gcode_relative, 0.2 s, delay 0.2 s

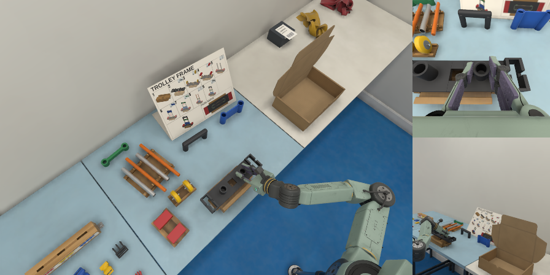R 717 -78 108, 79 0 -62, 0 -100 0, 31. Base. Camera 574 311 1142, 32 -33 -89, -68 -74 3

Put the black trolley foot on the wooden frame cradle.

G91 G1 X-2.3 Y2.5 Z-3.1 A0.0 B0.0 C0.0 S19.5
